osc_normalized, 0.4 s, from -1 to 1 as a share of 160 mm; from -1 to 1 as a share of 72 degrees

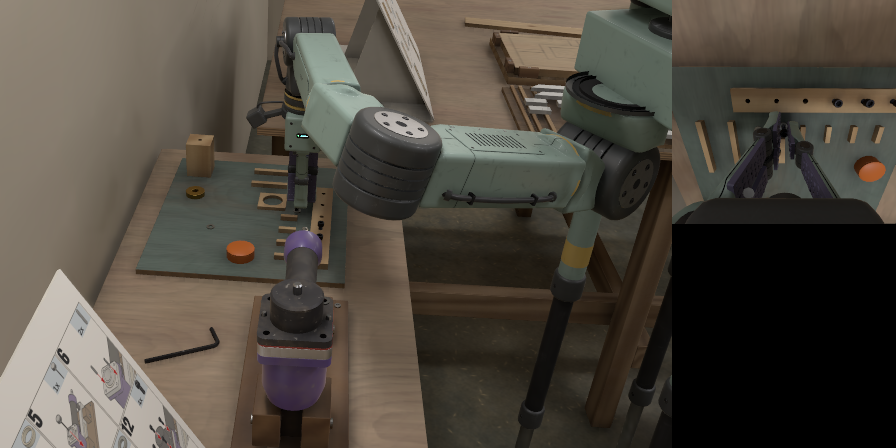R 536 -285 41, 0 0 -100, 37 93 0, 9. Camera 898 758 666, -32 -79 -52, -94 34 6

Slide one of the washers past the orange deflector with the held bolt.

[0.107, 0.031, 0.000, 0.000, 0.000, 0.000, 1.00]
